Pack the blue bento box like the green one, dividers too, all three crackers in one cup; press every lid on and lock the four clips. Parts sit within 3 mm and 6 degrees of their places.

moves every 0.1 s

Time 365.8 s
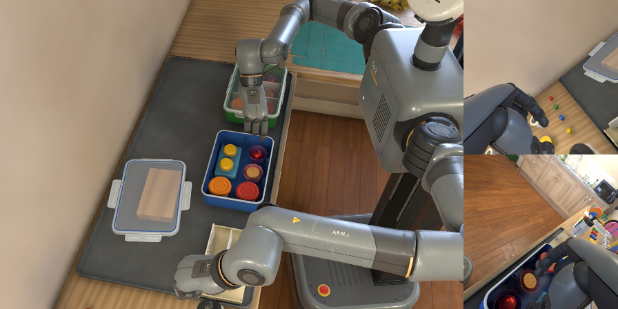C552 R520750469500600502513502401022t517520623i526573625m506544575r487540566e560711567 L486718338500600500598500482010t517472623i525435625m506456575r487460567e598665329

R493521496507467503500 L499500500
R493521496507467503500
R495522497506472502500
R497523498504479502500
R499524499502488502500
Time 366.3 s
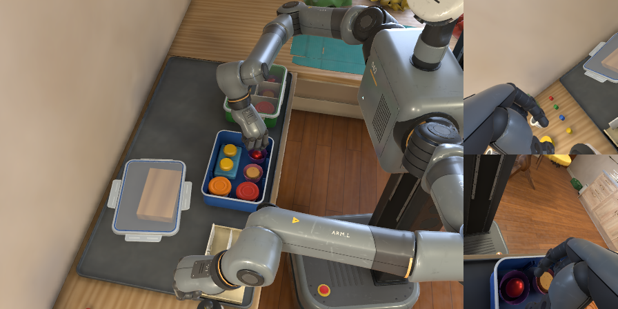C552 R516762467492599510562513422022t517520623i526573625m506544575r487540566e548716555 L486718338500600500598500482010t517472623i525435625m506456575r487460567e598665329

R500522500501496501500
R500514501
hold
hold
hold
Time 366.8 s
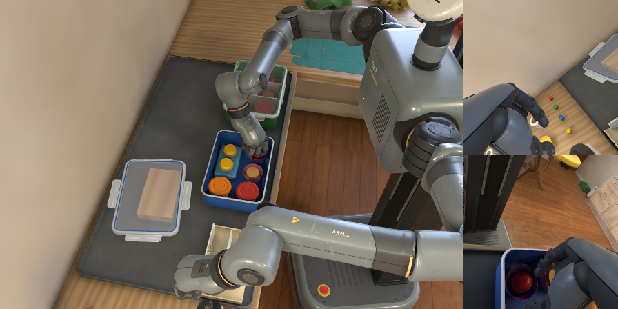C552 R516768467491599511564514425022t517520623i526573625m506544575r487540566e548719553 L486718338500600500598500482010t517472623i525435625m506456575r487460567e598665329

R500505500
R500510500
R501509500
R500504501 L500500500
R500501502
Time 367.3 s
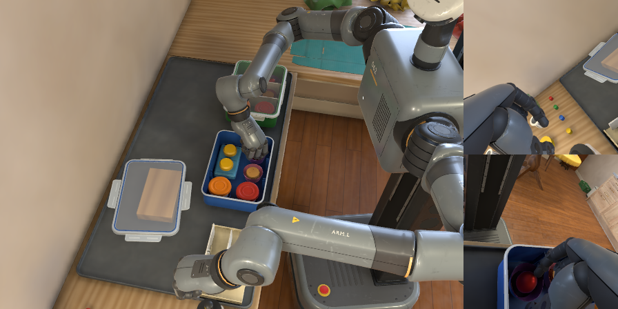C552 R516771468491599511564514425022t517520623i526573625m506544575r487540566e549720553 L486718338500600500598500482010t517472623i525435625m506456575r487460567e598665329

R500500503
R500500502
hold
hold
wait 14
R500500501
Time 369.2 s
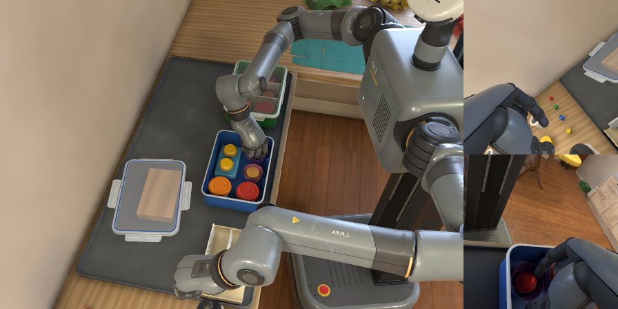C552 R516771468491599511564514425022t517520623i526573625m506544575r487540566e549720554 L486718338500600500598500482010t517472623i525435625m506456575r487460567e598665329

R501500502
hold
hold
hold
R500496500
R500492499
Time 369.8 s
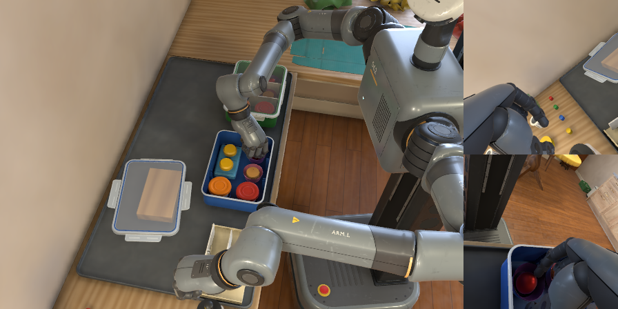C552 R516771469491599511564514425022t517520623i526573625m506544575r487540566e549719554 L486718338500600500598500482010t517472623i525435625m506456575r487460567e598665329

R500488499
R500486500
R500491500
R500497500
hold
hold
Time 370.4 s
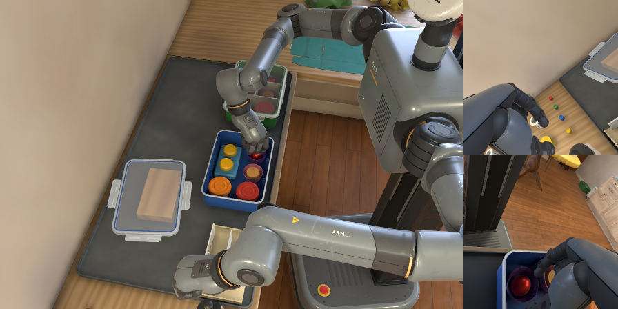C552 R516766468490599511564514425022t517520623i526573625m506544575r487540566e549718554 L486718338500600500598500482010t517472623i525435625m506456575r487460567e598665329

R500489500
R499479498500502500500t500501500i500499500
R496476489499512500500t500500501
R493480479497522500500t500501500
R490485472496529500500
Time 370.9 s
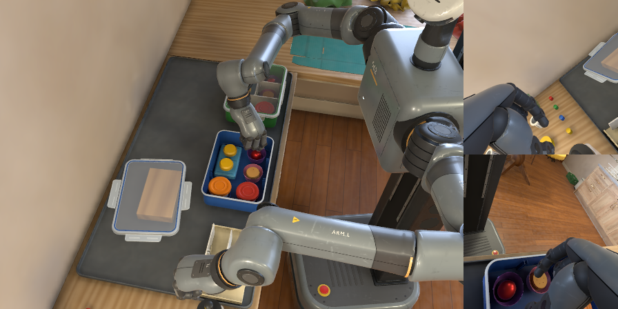C552 R515757464492599510551513415022t517520624i526572625m506544575r487540566e547716554 L486718338500600500598500482010t517472623i525435625m506456575r487460567e598665329

R488491469496532500500t500502500
R488496466496533500500t500501500
R488499465496534500500t500499500
R488500464496534501500t500499500i500499500
R488500465496533501500t500501500
